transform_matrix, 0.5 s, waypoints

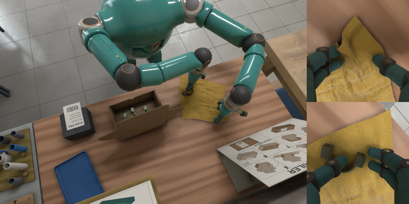R 388 145 811, 1 0 -100, -70 71 -1, 30, tips 0 -24 145, 12 23 147, -12 23 147. L 574 215 796, -1 0 -100, 63 -77 0, 44, tips 0 31 144, 12 -29 145, -12 -32 145. Base. Camera 715 -180 1646, -33 13 -93, 33 94 1
right matrix: -0.712 -0.702 0.008 0.388 -0.702 0.712 -0.002 0.145 -0.005 -0.007 -1.000 0.811; gripper: 0.030; thumb: 0.000 -0.024 0.145; index: 0.012 0.023 0.147; middle: -0.012 0.023 0.147
left matrix: 0.773 0.634 -0.005 0.574 0.634 -0.773 0.000 0.215 -0.004 -0.003 -1.000 0.796; gripper: 0.044; thumb: 0.000 0.031 0.144; index: 0.012 -0.029 0.145; middle: -0.012 -0.032 0.145
base: 0.000 0.000 0.000

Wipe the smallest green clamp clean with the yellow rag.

right matrix: -0.236 -0.972 0.005 0.397 -0.972 0.236 -0.001 0.141 0.000 -0.006 -1.000 0.827; gripper: 0.084; thumb: 0.000 -0.051 0.145; index: 0.012 0.050 0.147; middle: -0.012 0.050 0.147
left matrix: 0.770 0.638 -0.007 0.574 0.638 -0.770 -0.011 0.217 -0.012 0.005 -1.000 0.782; gripper: 0.047; thumb: 0.000 0.033 0.145; index: 0.012 -0.031 0.146; middle: -0.012 -0.031 0.147
base: -0.001 0.000 0.000
